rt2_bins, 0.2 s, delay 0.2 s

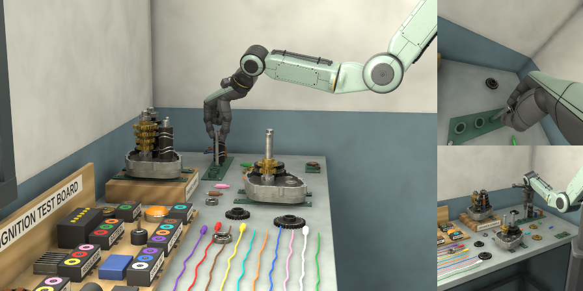R 673 357 113, 6 1 -100, 100 7 6, 12, tips 20 34 149, 21 78 150, 8 53 90, -14 49 80. Base. Camera -765 1435 457, 78 -59 -21, -60 -80 0

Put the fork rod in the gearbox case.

0 128 128 128 128 128 128 255 128 130 128 128 125 128 128 128 128 128 128 128 128 128 128
